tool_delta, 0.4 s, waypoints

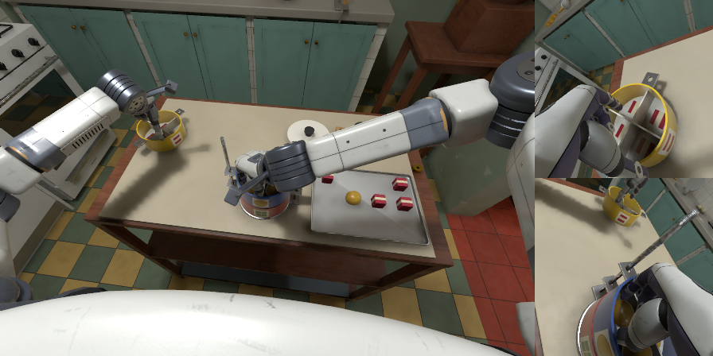R -43 494 307, -4 100 1, -59 -3 81, 23, tips 15 20 124, 15 73 125, 6 45 63, -10 42 56, -22 41 51. L -343 510 545, 0 100 0, 38 0 -93, 60, tips 15 4 125, 15 -98 126, 6 -43 74, -10 -40 66, -21 -39 59. Base. Head 7 56. Camera 602, 0 83 56, 100 0 0

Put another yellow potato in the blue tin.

R500500484500500500501t500499500i500500500m500500503r500499501l500500500 L500500500500500500499t501499500i500500500m500500499r500500500l500500500 E501500
